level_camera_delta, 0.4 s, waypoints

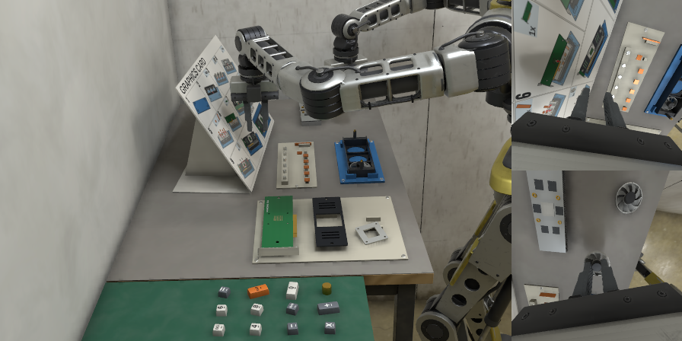R 210 651 1647, 0 100 0, 95 0 30, 17. L -36 599 1392, 0 100 1, 100 0 -5, 27. Base. Camera 722, -3 46 89, 100 7 0

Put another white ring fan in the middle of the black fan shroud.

R499485341500500500483 L500500500 B500500500
